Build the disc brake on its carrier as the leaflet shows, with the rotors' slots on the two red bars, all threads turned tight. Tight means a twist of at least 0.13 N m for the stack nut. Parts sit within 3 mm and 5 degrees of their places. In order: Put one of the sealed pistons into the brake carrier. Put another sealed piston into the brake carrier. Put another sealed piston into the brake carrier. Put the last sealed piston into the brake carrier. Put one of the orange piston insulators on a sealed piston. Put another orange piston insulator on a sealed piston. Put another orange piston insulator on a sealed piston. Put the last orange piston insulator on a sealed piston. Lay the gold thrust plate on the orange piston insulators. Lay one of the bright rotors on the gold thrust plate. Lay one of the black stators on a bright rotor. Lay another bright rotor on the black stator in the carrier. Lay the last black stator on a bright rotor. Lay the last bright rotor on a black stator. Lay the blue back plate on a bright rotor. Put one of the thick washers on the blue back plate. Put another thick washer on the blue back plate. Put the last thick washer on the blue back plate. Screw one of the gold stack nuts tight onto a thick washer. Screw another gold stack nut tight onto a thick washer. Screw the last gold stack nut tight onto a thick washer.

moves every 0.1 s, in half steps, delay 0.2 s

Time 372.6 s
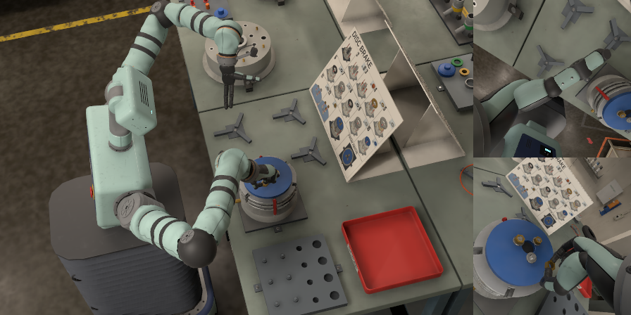C553 R493873508501600498590500544006t515525590i515551591m505537555e452816427 L468856576500541409519411459071t601496542i519411604m504415608e414829650

R498512509502488501500
R497506503502496501500
hold
hold
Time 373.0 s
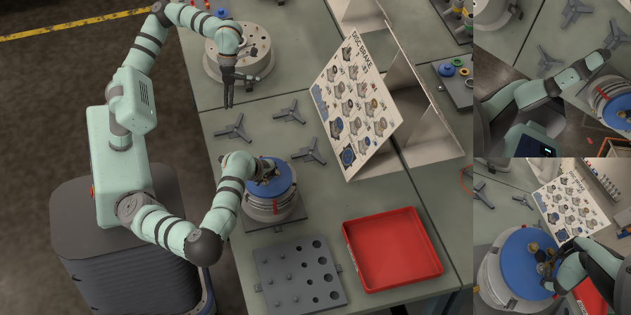C553 R493876514500600499578500562006t515525590i515551591m505537555e455818429 L468856576500541409519411459071t601496542i519411604m504415608e414829650

hold
R498498499
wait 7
R498502499
R498506499
R498508499
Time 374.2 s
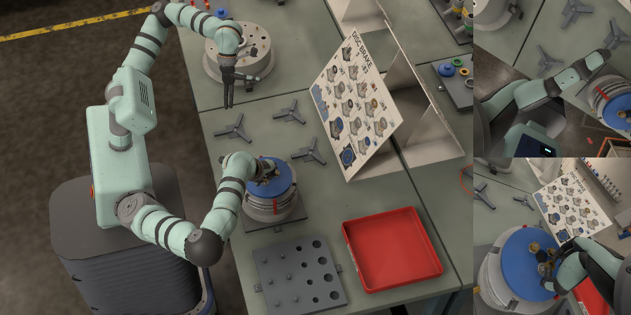C553 R493876514500600500578500563006t515525590i515551591m505537555e455818428 L468856576500541409519411459071t601496542i519411604m504415608e414829650

R497508500
R497506500
R497502500500502500500
R498498499500522500500e504486514
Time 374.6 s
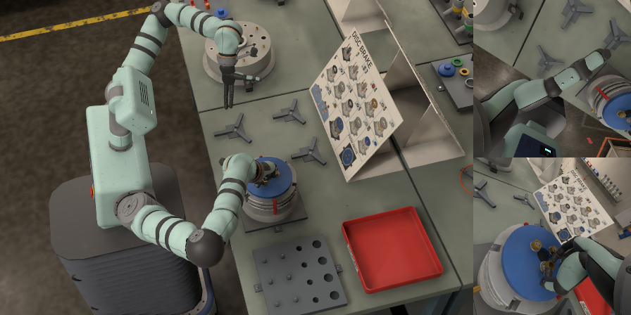C553 R493879514500600500578500563006t515525590i515551591m505537555e456819429 L468856576500541409519411459071t601496542i519411604m504415608e414829650

R498498499500546500500
R497500500498574499500
R497500500498598499500
R497498497500608500500
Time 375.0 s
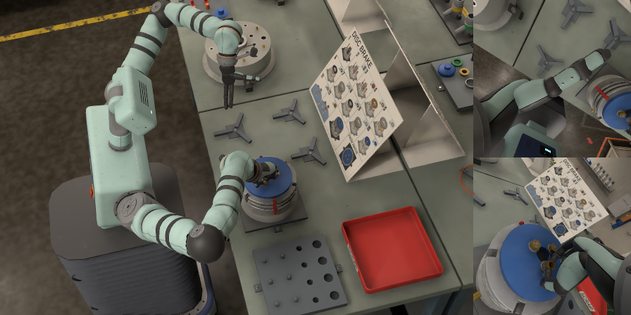C553 R493879514500600500588500548006t515525590i515551591m505537555e457816431 L468856576500541409518411459071t601496542i519411604m504415608e414829650

R496498499500610500500e522460606
R497498500498610499500
R497498500498610499500
R496498499498610499500
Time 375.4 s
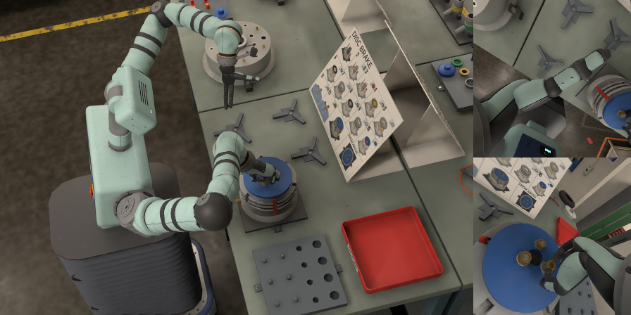C553 R493879514499600501596501472006t514525590i515551591m505537555e462808450 L468856576500541409519411459071t601496542i519411604m504415608e414829650

R496500499499608502500
R497500500499608502500
R497500500500610500500
R497498500500610500500
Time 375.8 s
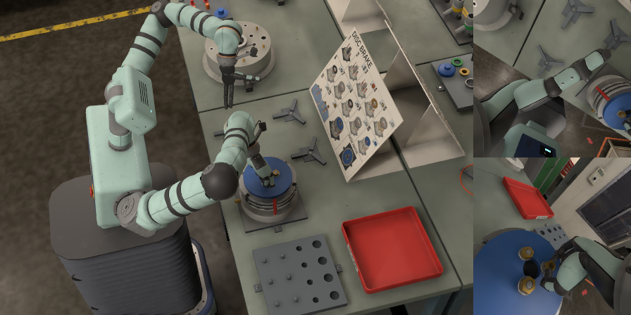C553 R492879514501600501544500410006t514525590i515551591m505537555e466807468 L468856577500541409519411459071t601496542i519411604m504415608e414829650

R497500500502610501500
R497500500502610501500
R499500502502610501500
R500500500502608501500
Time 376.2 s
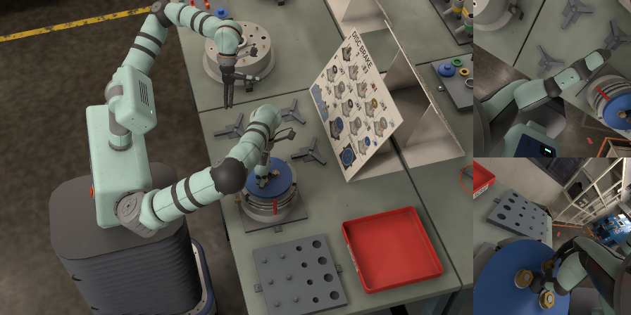C553 R492879514501600500463500407006t514525590i515551592m505537555e471813474 L468856577500541409518411459071t601496542i519411604m504415608e414829650

R500500500502608501500
R500498500502610501500
R498498499503610500500
R500500497503610500500
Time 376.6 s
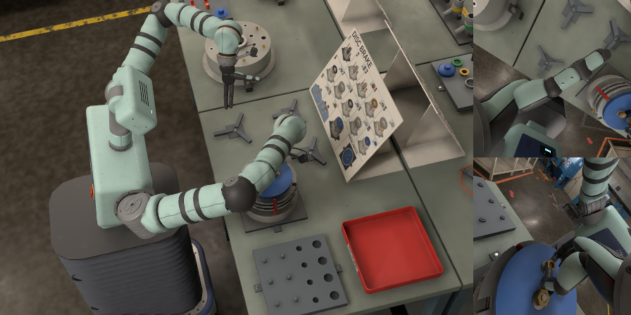C553 R492879515501600499406501465006t515526590i515552591m505537555e476823465 L468856577500541409518411459071t601496542i519411604m504415608e414829650

R501498498503610500500
R501498498503612500500
R500498497504612501500
R500498497504610501500
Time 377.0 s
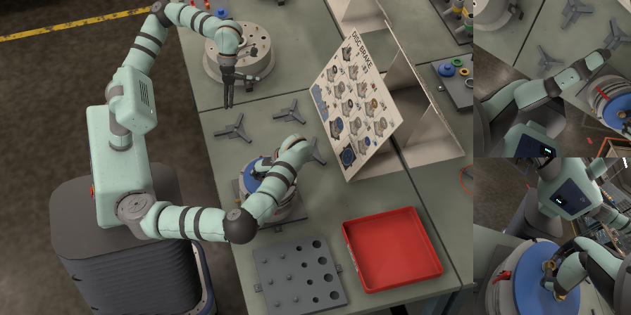C553 R493879515501600498411502546006t515525590i515551591m505537555e475831447 L468856576500541409519411459071t601496542i519411604m504415608e414829650

R500498497504610498500e450486435
R500496497503610497500
R500496497504604498500
R498496499506570500500
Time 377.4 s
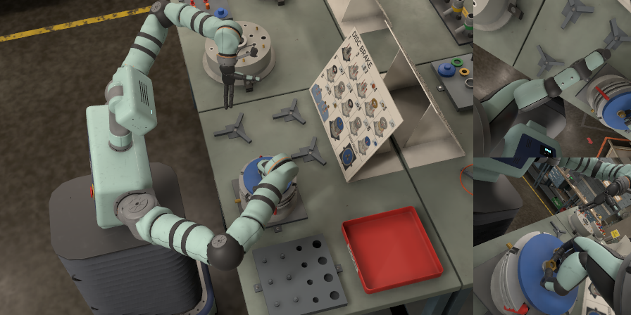C553 R493880515500600498475502597006t514526590i515551591m505537555e465831431 L468856576500541409519411459071t601496542i519411604m504415608e414829650

R498496499503536500500
R499496502501522498500
R495500506500516500500e488456516
R492500506502514501500e473408540
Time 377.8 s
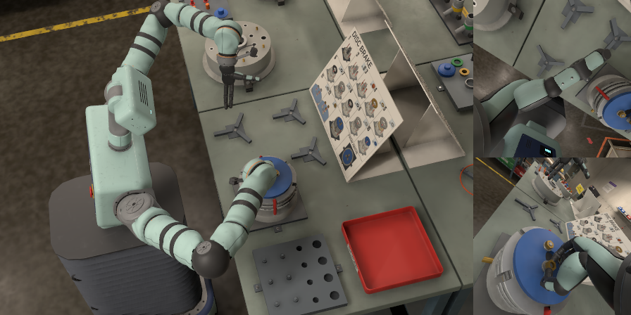C553 R493880514500600500529501596006t514526590i515551591m505537555e459827425 L468856576500541409519411459071t601496542i519411604m504415608e414829650

R491500508500514503500e458376567
R501494498498518499500e454388571
R508490494498514493500
Rm500501500
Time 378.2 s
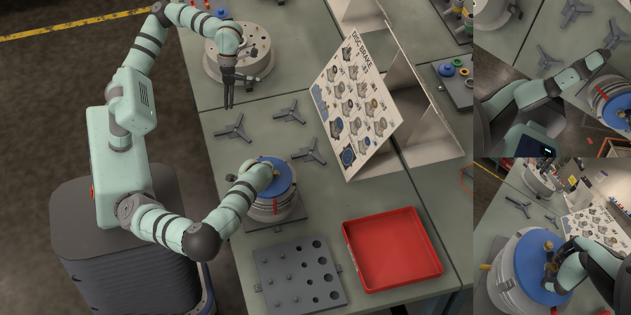C553 R492880515498600501540500592006t514525590i515550591m505537555e453810433 L468856576500542409519411459071t601496542i519411604m504415608e414829650

hold
R501496496t499505497
R500496497500500500500t499503499i500498500
R498496499500502500500t500499500i500499500m500499500
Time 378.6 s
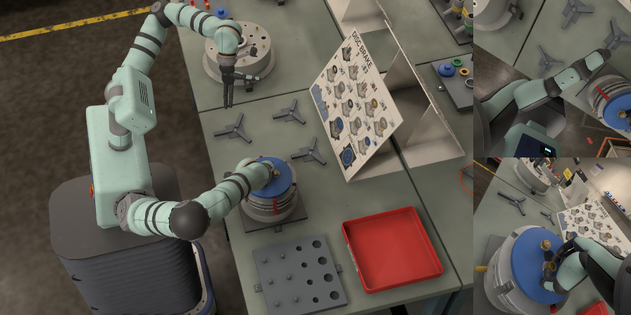C553 R493880515500600500545500589006t516525591i515551591m505537555e449803438 L468856577500541409518411459071t601496542i519411604m504415608e414829650

R498496499500504500500t500498501i500501500
R501496498500504500500t500498500
R501494498500504500500t500497500i500502499e501492508
R497488500t500497500i500503500e498492506
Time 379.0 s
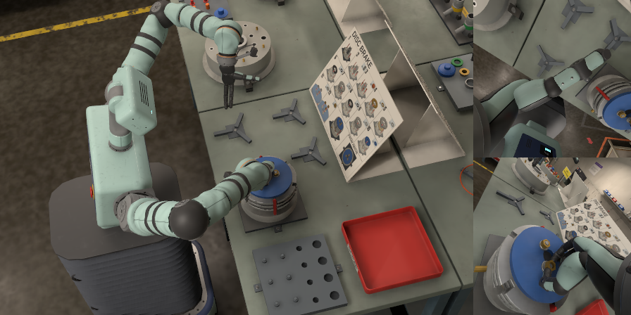C553 R493879514500600500547500588007t516524591i515551592m505537555e448802438 L468856577500541409518411459071t601496542i519411604m504415608e414829650

R494480500t499493500i499508500m500500503
R494470500500498500500t499496500m500500505
R496468499500494500500t498498500i499505500m500500505e503516479
R497474497500494500500m500500504e508522478
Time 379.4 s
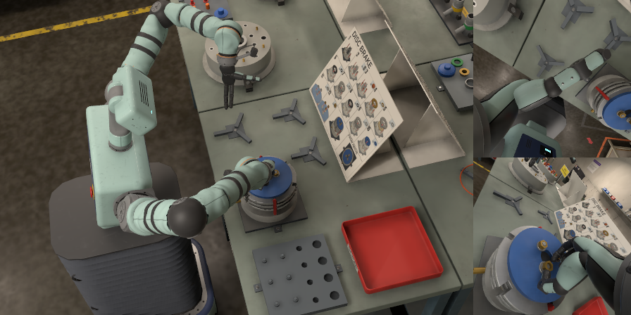C553 R493877514500600500549500587014t515520591i515555592m505536555e447801439 L468856576500541409519411459071t601496542i519411604m504415608e414829650

R500482497500496500500m500500503e508514488
R498490499e505508497
hold
hold
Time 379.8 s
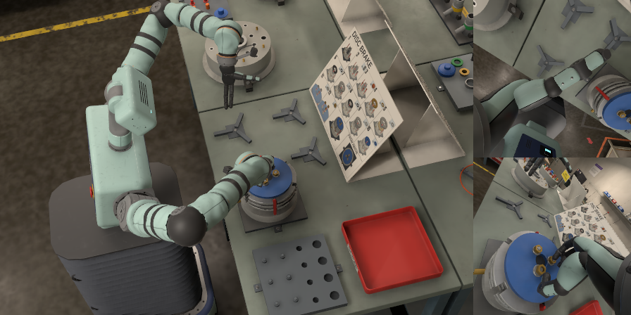C553 R493872514500600500545500589018t514517591i514560592m505536561e447803435 L468856576500541409519411459071t601496542i519411604m504415608e414829650

hold
Ri500501501m500500501
Rt501497506i500506508m499501508
Rt500487512i501517513m499507525
Rt502477512i502521511m498529539
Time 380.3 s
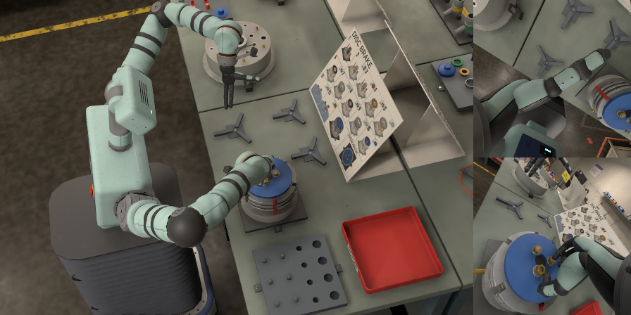C553 R493872514500600500545500589019t514517591i514561592m505536563e447804434 L468856576500541409519411459071t601496542i519411604m504415608e414829650

Rt500477506i504521504m499546533
Rt499485501i502511500m499541517
Rt498494499i502505499m500525503
Rt499497499m500513500
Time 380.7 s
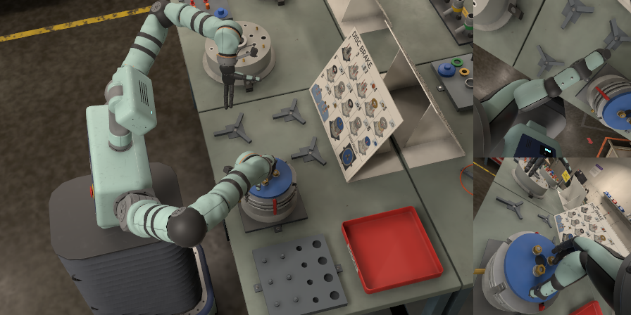C553 R493872514500600500545500589072t515494604i516587605m504570605e447804434 L468856576500541409519411459071t601496542i519411604m504415608e414829650

hold
Rm500504500
R497498500500492500500t499509501i500495500m500494499
R492498501500476500500t499515502i500489501m500489500e523536483
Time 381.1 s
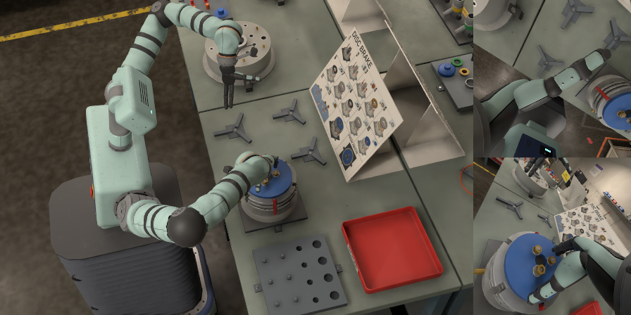C553 R493872514500600500545500589080t513490603i517588605m503589606e447804434 L468856576500541409519411459071t601496542i519411604m504415608e414829650

R490498499500450500500t500515501i500490500m500488500e538560475
R495498496500418500500t500512500i500494499m500488500e550560491
R500498494500396500500t500510500i500493499m500488500
R498498499500388500500t500512500i500490500m500488500
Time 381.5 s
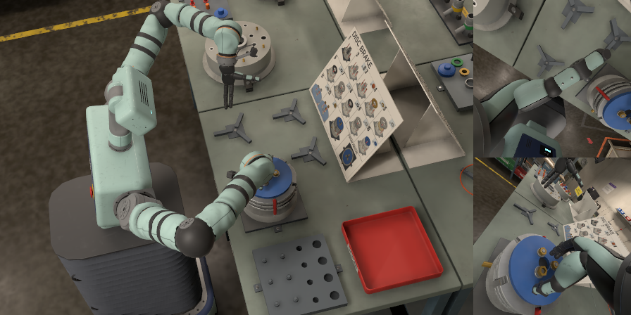C553 R492872514500600499519501598060t513504605i517576606m503578605e451811431 L468856576500541409518411459071t601496542i519411604m504415608e414829650

R497498500502388501500t500512500i500489500m500488500
R499496502500388503500i500489500m500493500
R499496502499386502500t500503500i500495500m500495500
R497498500499386502500i500497500m500499500e541498596
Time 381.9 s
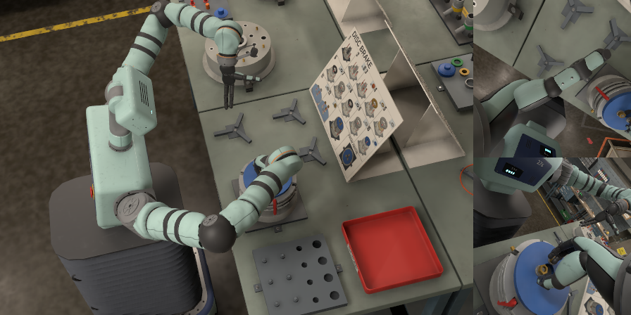C553 R492872513501600500439501580034t513517605i517565606m503563605e463818438 L468856576500542409519411459071t601496542i519411604m504415608e414829650

R497498500499388502500t501506498i500495499m500497499
R499498502498388499500t500501500i500497500m500498500
R499498502498388499500t500506499i500495499m500498500
R499496502497388497500t500498500i501500500e489464589
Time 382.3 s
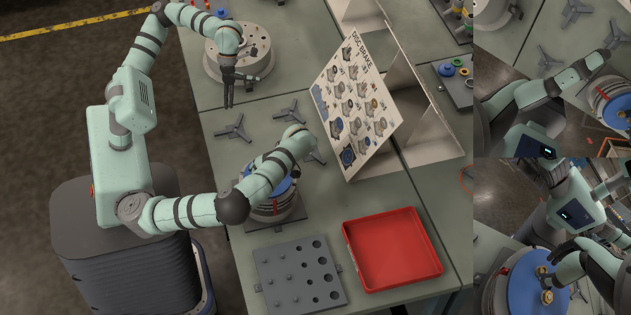C553 R493872514500600501400500506025t513522604i517559605m503559605e472818456 L468856576500542409519411459071t601496542i519411604m504415608e414829650

R499498502497388497500
R497496500496388499500
R498496499496388499500i500501500
R498496499498388499500
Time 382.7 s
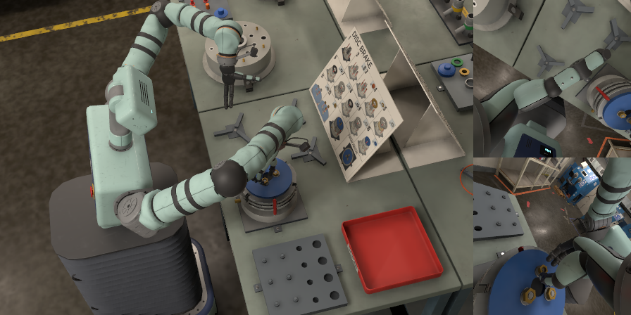C553 R493872514500600501430501429024t513521604i518558605m503558605e470812472 L468856577500541409519411459071t601496542i519411604m504415608e414829650

R498496499498388499500
R498496499498388499500
R497496500501388498500
R497496500501390498500
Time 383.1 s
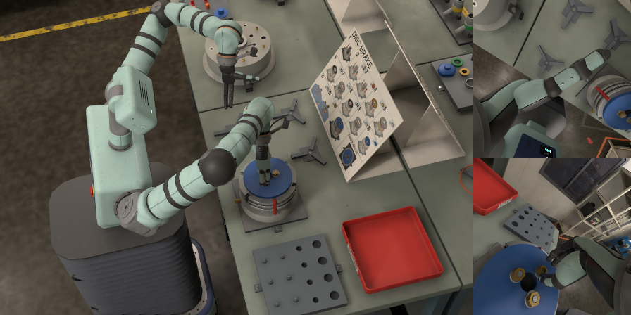C553 R493872515500600500508500400025t513520604i518558605m503558605e464804476 L468856577500541409519411459071t601496542i519411604m504415608e414829650

R497500497500392500500
R497504497500390500500
R497508497500390500500
R497512497502392501500
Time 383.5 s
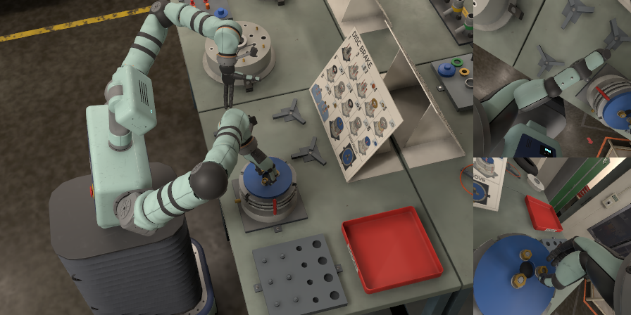C553 R493872515500600500581500441025t513520604i518558605m503558605e459800463 L468856577500541409519411459071t601496542i519411604m504415608e414829650

R497512497502400501500
R497510497502420501500
R497506497503448500500
R498500499503476500500
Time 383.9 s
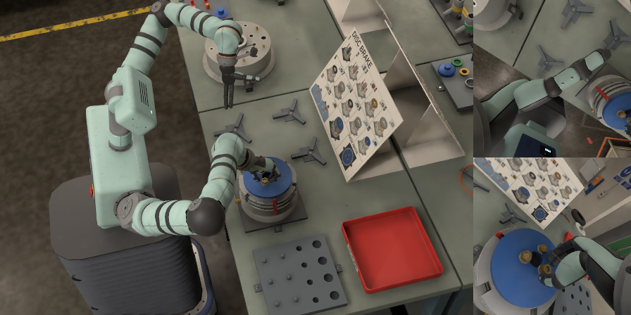C553 R492875515500600499599500516025t513520604i518558605m503558605e457807443 L468856576500541409519411459071t601496542i519411604m504415608e414829650

hold
hold
hold
R500498497
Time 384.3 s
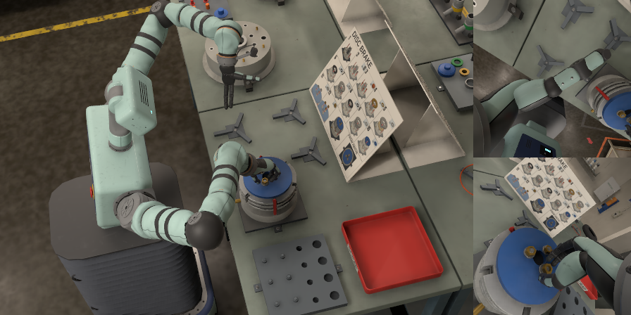C553 R492876515501600500594499533025t513520604i518558605m503558605e456811436 L468856576500541409519411459071t601496542i519411604m504415608e414829650

hold
hold
hold
R497498500500510500500t500504500i500496500m500495500
R497498497500516500500
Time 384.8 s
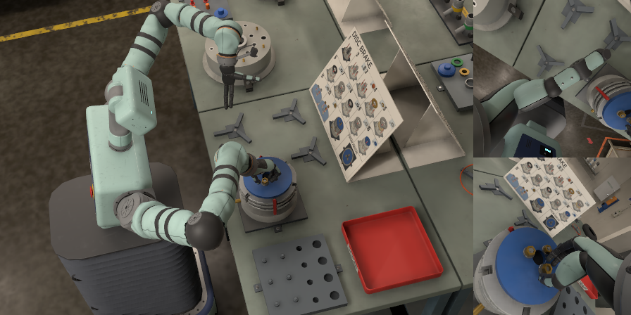C553 R492876515500600500594499533025t513520604i518558605m503558605e456812436 L468856576500541409519411459071t601496542i519411604m504415608e414829650

R497498497500514500500i500496500m500495500
R497498500500510500500t500503500i500496500m500496500
R497496500500508500500i500496500m500497500
R498496499500510500500t500503500
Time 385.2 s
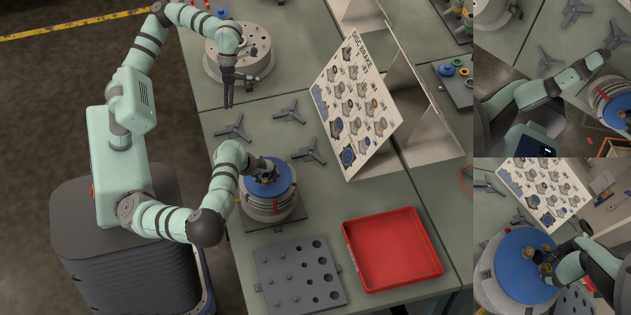C553 R492876515500600500597500525018t513524604i518555605m503553605e457811437 L468856576500541409519411459071t601496542i519411604m504415608e414829650

R498498499500524500500m500500499
R498498499500546500500t499499501i500499500m500499500e508474549
R500496500500574500500t500504499i499496499m500497499
R500498500500596500500t501510497i499493498m500495499
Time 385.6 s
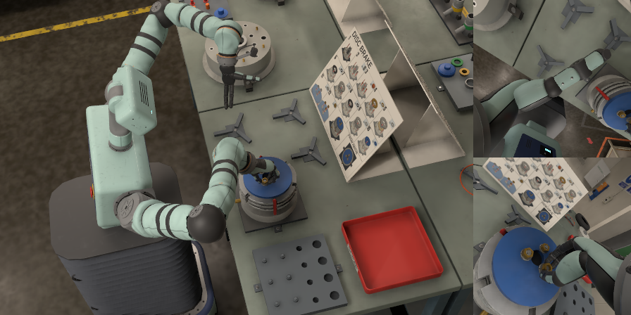C553 R492876515500600500599500513014t513525604i518552605m503552605e458809441 L468856576500541409519411459071t601496542i519411604m504415608e414829650

R498498499498606499500t502513496i499491497m500495498
R498498499498608499500
R500498500500608500500t503513496i500491497m500496499
R500496497500608500500t503513496
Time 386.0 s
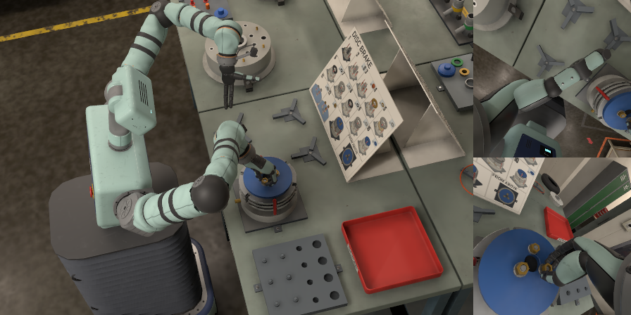C553 R493876514500600501586500449011t512526604i518550605m503549605e460803459 L468856576500541409519411459071t601496542i519411604m504415608e414829650

R500498497500608500500
R500498497500608500500
R500498497500608500500
R500498497500608500500
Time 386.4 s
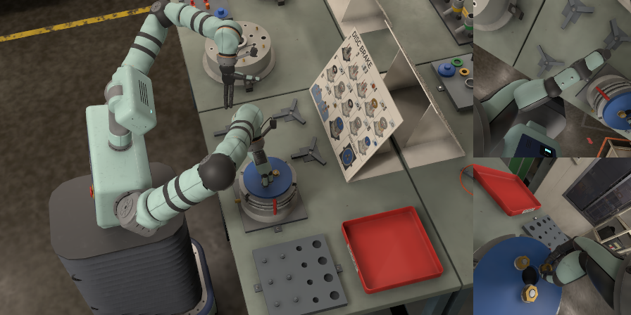C553 R493876514500600500520500402010t511526604i518550605m503549605e464804473 L468856577500541409518411459071t601496542i519411604m504415608e414829650

R498498496500608500500
R500498494503608500500t505511496
R500498494503608500500t505511497
R500498494502608501500
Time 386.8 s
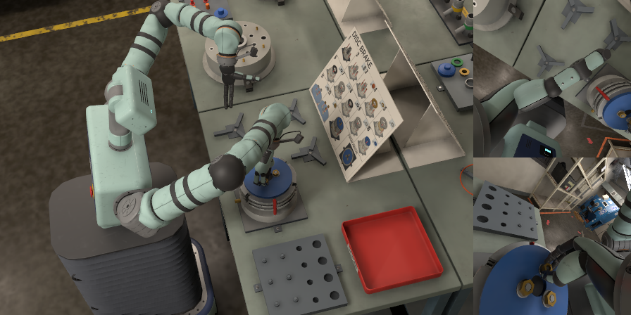C553 R493876514501600499442500419010t511527604i519550605m503549605e470811475 L468856577500541409519411459071t601496542i519411604m504415608e414829650

R498498496502608501500
R497498495503608500500m501497499e500530421
R497498495503610500500
R498498496503610500500t504510497i498493497m501498499
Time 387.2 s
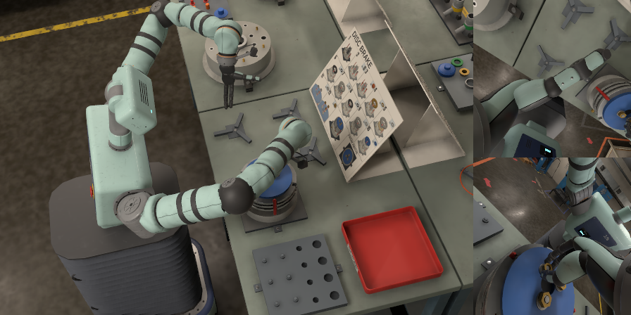C553 R493876514500600499401500487010t512527604i519550605m503549605e474821462 L468856577500541409518411459071t601496542i519411604m504415608e414829650

R497498495503610500500m500498499
R497498495503610500500i499493498e459500419
R497498497503610500500t505512496i500491497m500497498
R497498497503608500500t505512496i500490497
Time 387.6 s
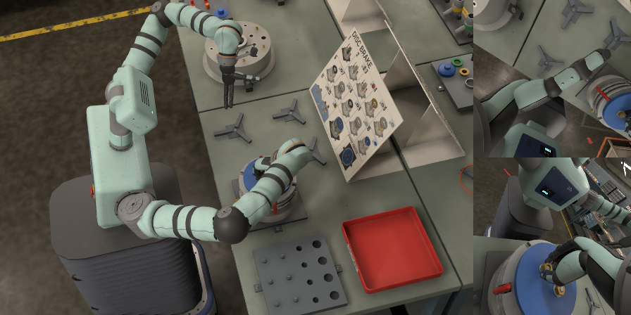C553 R492876514501600499417501556011t512526604i518551605m504549605e469824443 L468856577500541409519411459071t601496542i519411604m504415608e414829650

R497498497503608500500
R496496499503604497500t504512496
R496496499504572498500i499489496
R496496499503538500500e484480500
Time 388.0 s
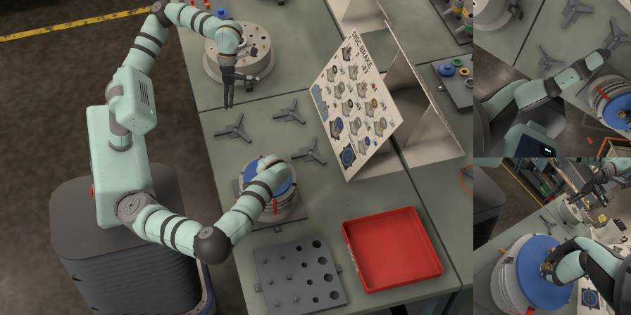C553 R492877514500600499496501600010t513527604i518551605m503549605e458821430 L468856576500541409519411459071t601496542i519411604m504415608e414829650

R496496499501522498500
R494496500501520498500
R488502508500516503500e485450532
R493498502500516500500e463408561
